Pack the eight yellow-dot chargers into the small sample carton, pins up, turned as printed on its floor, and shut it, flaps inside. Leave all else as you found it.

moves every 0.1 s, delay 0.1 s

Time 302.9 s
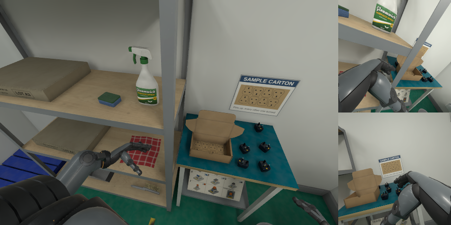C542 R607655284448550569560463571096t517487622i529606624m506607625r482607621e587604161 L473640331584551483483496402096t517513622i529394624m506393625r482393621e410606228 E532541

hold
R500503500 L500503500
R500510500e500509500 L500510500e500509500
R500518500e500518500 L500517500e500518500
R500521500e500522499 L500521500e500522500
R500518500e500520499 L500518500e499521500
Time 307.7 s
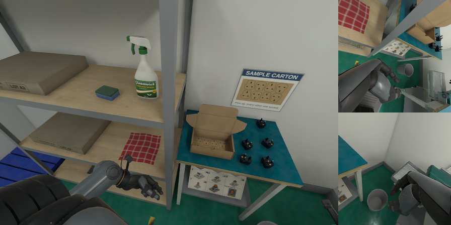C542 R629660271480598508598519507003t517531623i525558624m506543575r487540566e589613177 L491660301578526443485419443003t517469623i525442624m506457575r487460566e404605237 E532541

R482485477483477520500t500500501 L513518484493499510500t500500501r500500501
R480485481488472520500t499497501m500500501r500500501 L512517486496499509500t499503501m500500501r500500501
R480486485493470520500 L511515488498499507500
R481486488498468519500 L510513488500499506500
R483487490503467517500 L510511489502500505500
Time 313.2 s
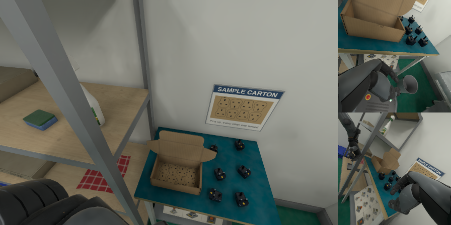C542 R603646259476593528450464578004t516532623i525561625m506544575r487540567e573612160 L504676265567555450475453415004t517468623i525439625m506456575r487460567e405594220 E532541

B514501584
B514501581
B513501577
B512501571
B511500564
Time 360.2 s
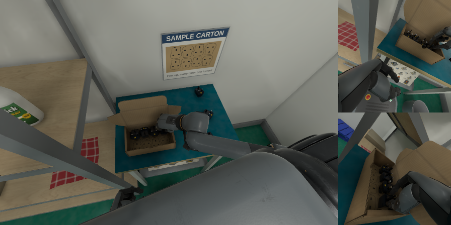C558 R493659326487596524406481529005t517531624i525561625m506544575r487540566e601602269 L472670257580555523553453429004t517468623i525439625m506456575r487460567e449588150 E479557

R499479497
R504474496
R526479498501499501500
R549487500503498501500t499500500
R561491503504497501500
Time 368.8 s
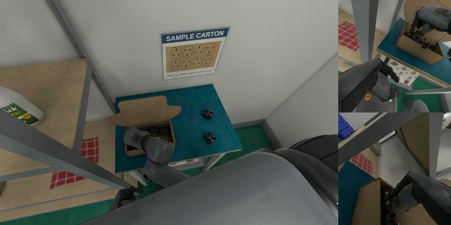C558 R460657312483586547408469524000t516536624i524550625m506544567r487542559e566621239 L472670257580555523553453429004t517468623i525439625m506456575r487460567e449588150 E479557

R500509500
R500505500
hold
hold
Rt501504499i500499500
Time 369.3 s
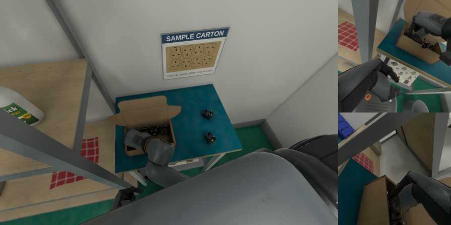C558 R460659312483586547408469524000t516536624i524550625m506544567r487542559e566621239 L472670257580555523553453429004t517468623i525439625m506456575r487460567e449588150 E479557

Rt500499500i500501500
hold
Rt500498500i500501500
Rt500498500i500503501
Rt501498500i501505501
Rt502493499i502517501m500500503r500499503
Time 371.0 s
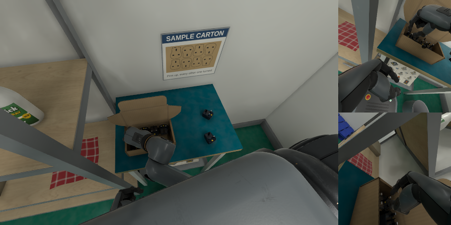C558 R461651313483586547408469524004t517532624i525561625m506544575r487540566e569621241 L472670257580555523553453429004t517468623i525439625m506456575r487460567e449588150 E479557

R551479515500503501500
R557481516499508503500
R556483517497516505500
R554484518495524506500
R551486518494529508500
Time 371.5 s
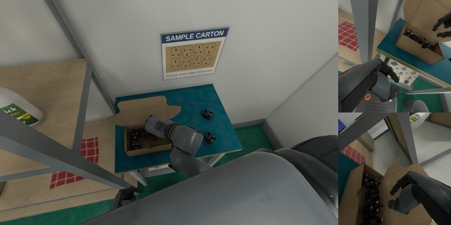C558 R488641321486587547415465540004t517532624i525561625m506544575r487540566e583612232 L472670256580555523553453429004t517468623i525439625m506456575r487460567e449588150 E479557

R548489517494532509500
R545491516494533509500e466494460
R544492516494534509500e475497477
R542492516494533509500e485501491
R542492516494534509500e491504501
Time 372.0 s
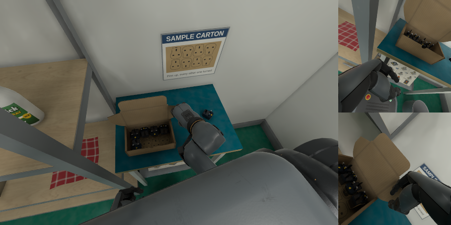C558 R511636329496591542453461579004t517532624i525561625m506544575r487540566e574610216 L472670257580555523553453429004t517468623i525439625m506456575r487460567e449588150 E479557

R540492516494534509500e495507510
R538494516494533510500e497510517
R536498515494533510500e499513523
R533502514494534509500e500514528
R530505513494534509500e500513532
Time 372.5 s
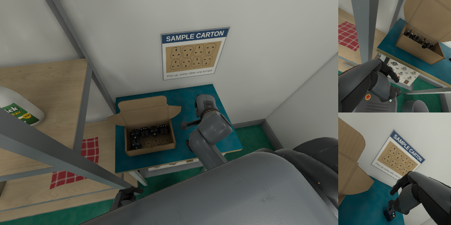C558 R534632337501595530519470594004t517532624i525561625m506544575r487540566e572615225 L472670257580555523553453429004t517468623i525439625m506456575r487460567e449588150 E479557

R526509512494533510500e498512533
R523513510493533510500e493513533
R519517509493533509500e493511534
R516519508493533509500e491509533
R516520508494532509500e490508531
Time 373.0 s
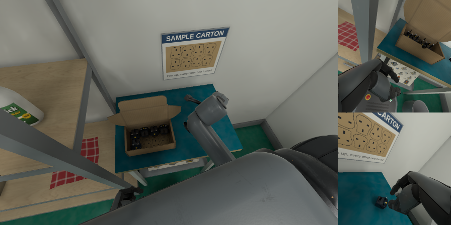C558 R546639342498598518573489567004t517532624i525561625m506544575r487540566e570621242 L472670257580555523553453429004t517468623i525439625m506456575r487460567e449588150 E479557

R512515506495525507500e490506522
R506508503497513504500
hold
hold
hold
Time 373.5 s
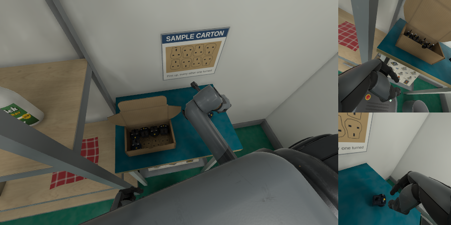C558 R550644344494599513590500543004t517532624i525561625m506544575r487540566e567622248 L472670257580555523553453429004t517468623i525439625m506456575r487460567e449588150 E479557

hold
hold
hold
hold
R498511508
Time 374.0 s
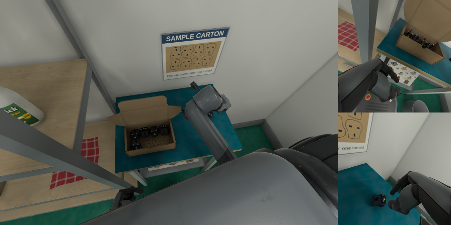C558 R550644344494599513590500544004t517532624i525561625m506544575r487540566e567622248 L472670257580555523553453429004t517468623i525439625m506456575r487460567e449588150 E479557

R496521516
R496526520
R496525520500499500500
R497522513
R498517506
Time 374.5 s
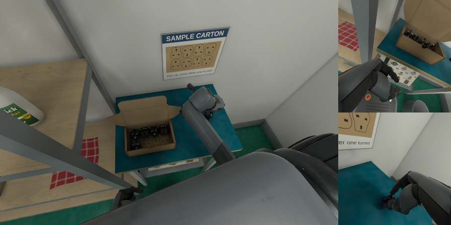C558 R548655353494599513590500544004t517532624i525561625m506544575r487540566e565623252 L472670256580555523553453429004t517468623i525439625m506456575r487460567e449588150 E479557

R499512501
R500507499
hold
R500501500
hold
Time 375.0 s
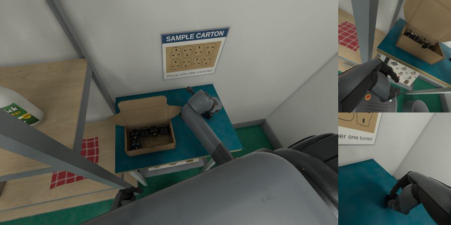C558 R548660353494599513590500544004t517532624i525561625m506544575r487540566e564623253 L472670257580555523553453429004t517468623i525439625m506456575r487460567e449588150 E479557

hold
R502501500t500502500i500497500
R503502500t500504500i500495500
R502502500t500505500i500494500
Rt500505500i500494500
Rt500505500i500494500
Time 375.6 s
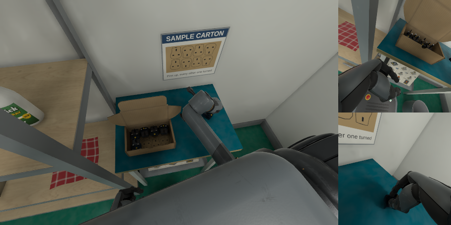C558 R549661353494599513590500544000t517536624i524555625m506544575r487540566e564623253 L472670257580555523553453429004t517468623i525439625m506456575r487460567e449588150 E479557

Rt500504500
Rt500501499i500496498
Rt501505498i500493497m500500498r500500498
R500497500m500500497r500500497
R498478499500499500500t501507498e504500503
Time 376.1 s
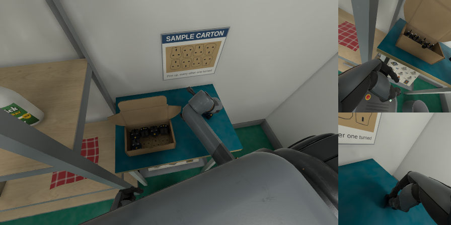C558 R549660353494599513590500544000t517537623i524552625m506544573r487540565e564623253 L472670257580555523553453429004t517468623i525439625m506456575r487460567e449588150 E479557

R494458497500496500500m500500497r500500497e504499506
R483449493500488499500m500500497r500500497e505499504
R470451486501481499500e505499501
R459463476501478499500t501505499m500500497r500501498e506499494
R453478468501478499500e506498488
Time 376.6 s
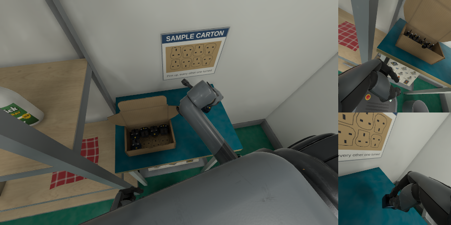C558 R537637347492599513576498565000t516538623i524552625m506544569r487541561e567622253 L472670257580555523553453429004t517468623i525439625m506456575r487460567e449588150 E479557

R451490462500478499500e507497484
R451498461500478499500e507497484
R450502462501475499500e511496487
R451504465501471499500e516495493
R456504470500467499500t502506498r500500499e520493500
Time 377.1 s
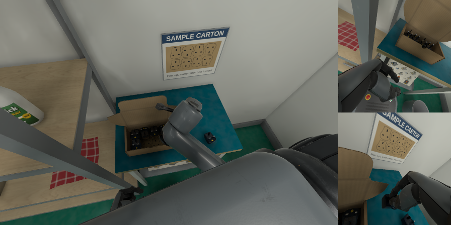C558 R511635327490599511540494591000t516538624i524552625m506544568r487541560e573620247 L472670257580555523553453429004t517468623i525439625m506456575r487460567e449588150 E479557

R461504476500464498500e522492507
R466505482501463498500e524491513
R470505487501463499500
R472504489501464499500
R472504490501464499500
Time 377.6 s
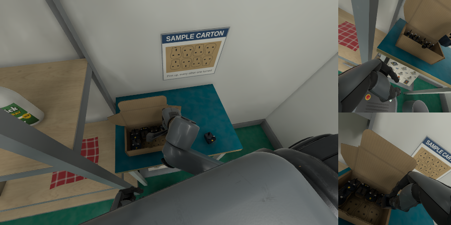C558 R493637317489599505475492597000t516538623i524552625m506544568r487541559e584616254 L472670257580555523553453429004t517468623i525439625m506456575r487460567e449588150 E479557

R472504490501464499500
R473504490501463499500
R473504490501463499500e509487542
R473504490501464499500
R473504491500465498500
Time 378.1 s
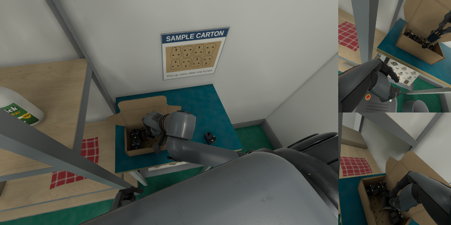C558 R479639311491600501421492560000t516538623i524552625m506544568r487541559e589610273 L472670257580555523553453429004t517468623i525439625m506456575r487460567e449588150 E479557

R475503491500467498500
R484501495500478500500
R494501499
hold
R500500500
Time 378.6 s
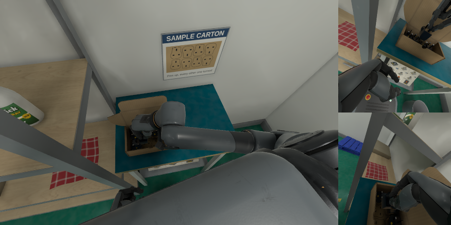C558 R473640308492600498406493532000t516538623i524552625m506544568r487541559e587607285 L472670257580555523553453429004t517468623i525439625m506456575r487460567e449588150 E479557

R499500500500500500500
hold
hold
hold
R502514500
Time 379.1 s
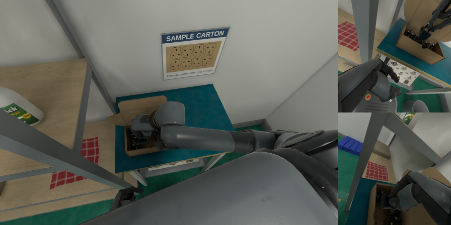C558 R472640308493600498406494532000t516538623i524552625m506544568r487541559e587607285 L472670257580555523553453429004t517468623i525439625m506456575r487460567e449588150 E479557

R503529501
R503535501
R501531501
R500525501
R500519501
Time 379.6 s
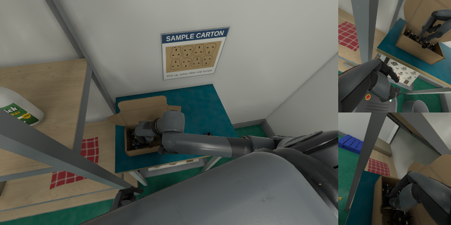C558 R473655309492600498406493532000t516538623i524552625m506544568r487541559e587609281 L472670257580555523553453429004t517468623i525439625m506456575r487460567e449588150 E479557

R500514500
R500509500
R500504500
hold
hold
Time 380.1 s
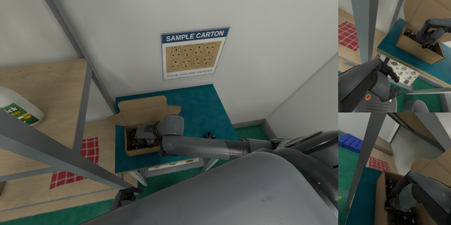C558 R473660309492600498406493532000t517538623i524553625m506544568r487541559e587609280 L472670257580555523553453429004t517468623i525439625m506456575r487460567e449588150 E479557

R500500500t502503499i500497499
Rt500499500i500499500
Ri500501500
Rt500498500i500502500
Rt500498500i500502500
Rt500497500i500503500
Rt500495500i500506500m500500503r500499503
Rt500497500m500500505r500499505
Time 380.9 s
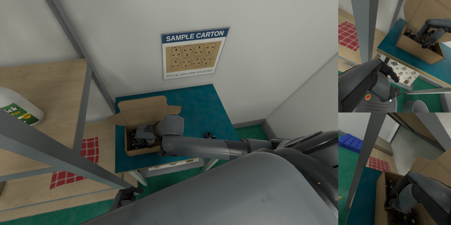C558 R473660309492600498406493532000t516534623i524557625m506544568r487541560e586609280 L472670257580555523553453429004t517468623i525439625m506456575r487460567e449588150 E479557

Rm500500506r500499505
Ri500502500r500500504
Rt501500500
Rm500500501r500500502
R500496500m500500501
R500491500
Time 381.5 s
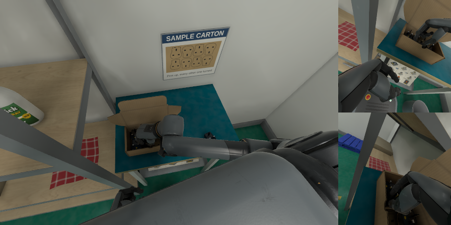C558 R473660309492600498406493532004t517532623i525561625m506544574r487540566e587609280 L472670257580555523553453429004t517468623i525439625m506456575r487460567e449588150 E479557

R500484500
R500476500
R512474503504499501500
R533478510511497503500
R549485515515496505500
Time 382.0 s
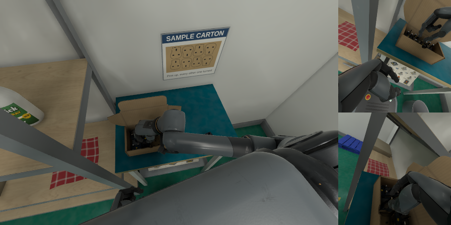C558 R477649310491600503405491531004t517532623i525561625m506544575r487540567e595604280 L473670256580555523553453429004t517468623i525439625m506456575r487460567e450588150 E479557

R554492519517496505500
R553500522517496504500
R550508525516495504500
R549512527516495504500
R551513526516496504500
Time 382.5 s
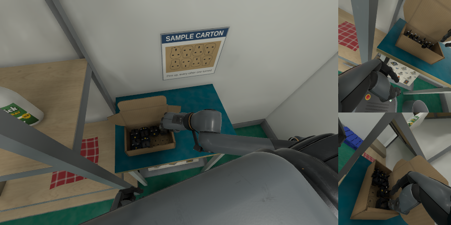C558 R503648323481593530405475518004t517532623i525561625m506544575r487540567e615583268 L472670257580555523553453429004t517468623i525439625m506456575r487460567e449588150 E479557

R552508520516496504500
R553500513516496504500
R552492505516496504500
R549486498515497504500
R538486496512498503500
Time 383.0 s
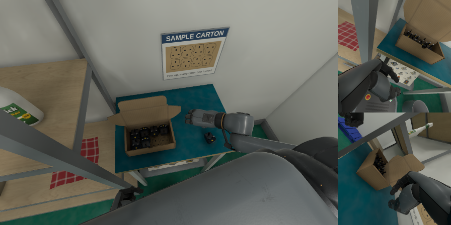C558 R530647331470579553407464502004t517532623i525561625m506544575r487540567e620572249 L472670257580555523553453429004t517468623i525439625m506456575r487460567e449588150 E479557

R519493498
R506498501502500501500
hold
hold
hold
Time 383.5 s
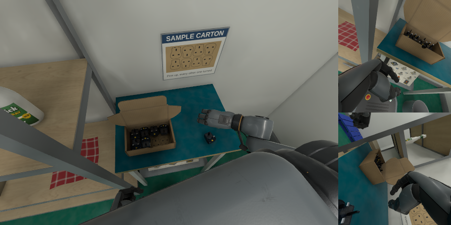C558 R538644330468574559408461498004t517532623i525561625m506544575r487540567e621570245 L472670256580555523553453429004t517468623i525439625m506456575r487460567e449588150 E479557

R500500499
hold
hold
hold
R510511492500499500500
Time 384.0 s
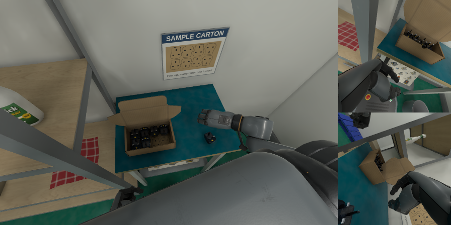C558 R538644330468574559408461498004t517532623i525561625m506544575r487540567e621570245 L472670257580555523553453429004t517468623i525439625m506456575r487460567e449588150 E479557

R520521483500497500500
R524526479500496500500
R523525481500497500500
R516522487
R507518494
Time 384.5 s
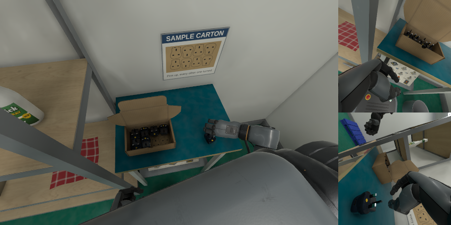C558 R548655322465574558408461494004t517532623i525561625m506544575r487540567e620570241 L472670257580555523553453429004t517468623i525439625m506456575r487460567e449588150 E479557

R501512499
R500507500
hold
R500501500
hold
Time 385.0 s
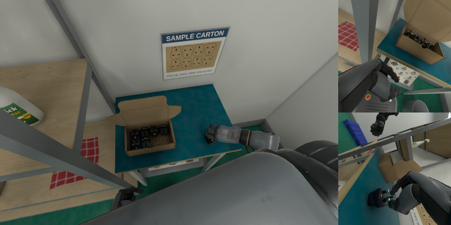C558 R549660321465574557408461494004t517532623i525561625m506544575r487540567e620572241 L472670257580555523553453429004t517468623i525439625m506456575r487460567e449588150 E479557

hold
Rt500502500i500496500
Rt500504500i500494500
Rt500504500
Rt500504500i500494499
Rt500504500i500494499
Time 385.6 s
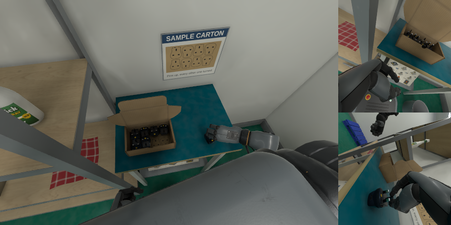C558 R549660321465574557408461494000t517536623i524555625m506544575r487540567e620572242 L472670257580555523553453429004t517468623i525439625m506456575r487460567e449588150 E479557

Rt500504500
Rt500501499i500498499
Rt501504498i500495498m500500498r500500498
Rm500500497r500500497
Rt501505499
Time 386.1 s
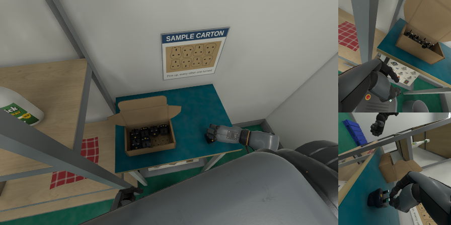C558 R549660321465574557408461494000t517537623i524553625m506544574r487540566e620572242 L472670257580555523553453429004t517468623i525439625m506456575r487460567e449588150 E479557

Rm500500497r500500497
Rm500500497r500500497
Rm500500497
R499497500
R495479501m500500498r500501498
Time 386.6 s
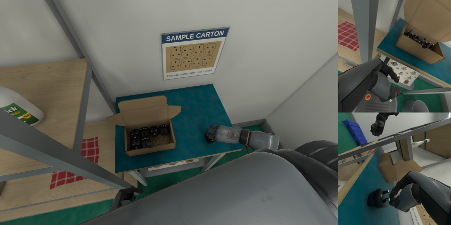C558 R548659321465574557408461494000t517537623i524553625m506544569r487540561e620572242 L472670257580555523553453429004t517468623i525439625m506456575r487460567e449588150 E479557

R488461502499501499500
R469459506498503499500
R451467510498505499500
R442473511498506500500
R440476509498505500500
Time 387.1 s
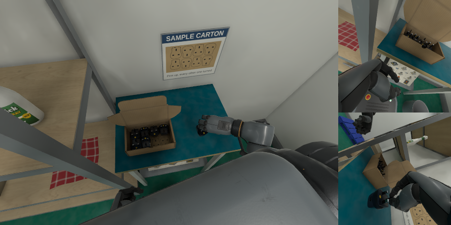C558 R530642325470576557407463501000t517537623i524553625m506544568r487541560e620571243 L472670257580555523553453429004t517468623i525439625m506456575r487460567e449588150 E479557

R439483502498505500500
R438490496498504499500
R439498489498505499500
R441504484497506499500
R444508482496507500500
